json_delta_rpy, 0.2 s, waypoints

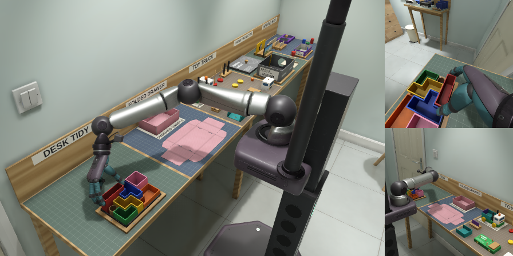R 451 474 72, -47 -9 -88, -4 100 -8, 90, tips 15 -5 124, 24 99 125, 6 100 126, -10 43 56, -22 42 51. Base. Camera -197 967 916, 44 -68 -58, -82 -57 4

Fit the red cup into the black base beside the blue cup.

{"arm": {"position": {"x": -0.1, "y": -0.2, "z": 14.5}, "grip": 1.00, "thumb": {"thumb_x": 0.0, "thumb_y": -7.1, "thumb_z": -1.0}, "index": {"index_x": -0.1, "index_y": 7.3, "index_z": -1.0}, "middle": {"middle_x": 0.0, "middle_y": 6.6, "middle_z": 0.0}, "ring": {"ring_x": 0.0, "ring_y": -2.5, "ring_z": 2.5}, "little": {"little_x": 0.5, "little_y": -1.5, "little_z": 3.0}}, "base": {"forward": -0.1, "left": -0.1, "turn_left": 0.0}}
